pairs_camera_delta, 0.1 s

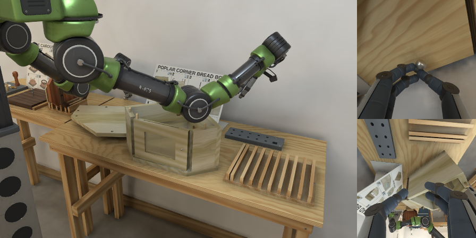R 244 -110 1175, -46 73 51, -29 42 -86, 33, tips 0 -26 146, 12 25 146, -12 25 147. L -301 -136 1772, 18 88 43, -49 -30 82, 0, tips 0 9 144, 12 -10 147, -12 -1 143. Base. Camera 654, 2 -91 -42

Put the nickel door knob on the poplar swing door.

R: position x=+0 y=+0 z=+0 grip=+1 thumb thumb_x=+0 thumb_y=+0 thumb_z=+0 index index_x=+0 index_y=+1 index_z=+0 middle middle_x=+0 middle_y=+0 middle_z=+0 | L: position x=-12 y=-8 z=-32 rotation rx=-0.1 ry=+0.0 rz=+0.0 thumb thumb_x=+0 thumb_y=-6 thumb_z=-3 index index_x=+0 index_y=+11 index_z=-5 middle middle_x=+0 middle_y=+1 middle_z=+0 | base forward=+0 left=+0 turn_left=+0.0
